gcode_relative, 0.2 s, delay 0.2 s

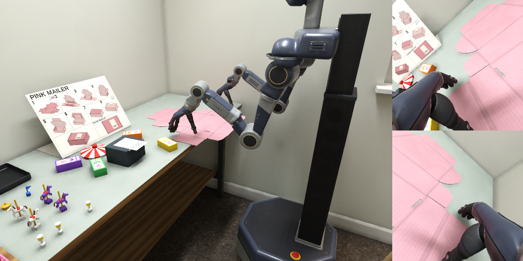R 508 -232 824, -9 0 -100, 100 0 -9, 96, tips 15 -12 123, 21 106 124, 4 105 126, -13 107 122, -28 104 102. L 507 229 823, -8 0 -100, -100 0 8, 96, tips 15 12 123, 21 -106 124, 4 -105 126, -13 -107 122, -28 -104 102. Base. Camera -108 1184 1324, 46 -79 -41, -87 -49 -2

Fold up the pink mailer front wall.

T1 M100 (thumb) 2.5 1.4 0.5
T1 M100 (index) 0.0 1.4 -0.8
T1 M100 (middle) 0.0 1.0 -0.7
